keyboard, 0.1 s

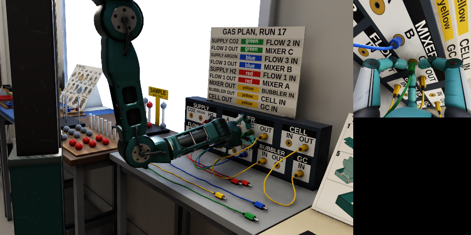R 277 322 1197, 77 7 63, 56 -54 -63, 27, tips 0 -21 137, 19 11 136, -20 11 136. Base. Camera 456, 1 22 98, 100 -3 0

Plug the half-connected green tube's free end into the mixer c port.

> a2 x6 thumb 0 -4 2 index 4 4 4 middle -5 2 4
